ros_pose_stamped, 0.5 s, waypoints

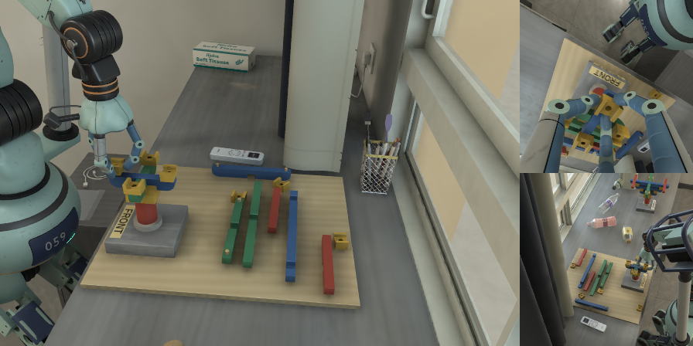R 244 0 982, 0 1 -100, -32 95 1, 26, tips 0 -19 146, 19 10 147, -20 11 146. Base. Camera 801 -591 1466, -33 77 -54, 91 41 3
pose: {position: {x: 0.2440, y: 0.0001, z: 0.9818}, orientation: {x: -0.162, y: 0.987, z: 0.008, w: 0.000}}
gripper: {position: 0.0264}
thumb: {thumb_x: 0.0000, thumb_y: -0.0195, thumb_z: 0.1460}
index: {index_x: 0.0186, index_y: 0.0101, index_z: 0.1465}
middle: {middle_x: -0.0200, middle_y: 0.0112, middle_z: 0.1461}
base: {forward: 0.0000, left: 0.0000, turn_left: 0.000}

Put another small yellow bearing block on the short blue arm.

pose: {position: {x: 0.2436, y: 0.0000, z: 0.9763}, orientation: {x: -0.162, y: 0.987, z: 0.007, w: 0.000}}
gripper: {position: 0.0121}
thumb: {thumb_x: 0.0000, thumb_y: -0.0184, thumb_z: 0.1453}
index: {index_x: 0.0159, index_y: 0.0093, index_z: 0.1452}
middle: {middle_x: -0.0170, middle_y: 0.0107, middle_z: 0.1454}
base: {forward: -0.0003, left: -0.0003, turn_left: 0.000}
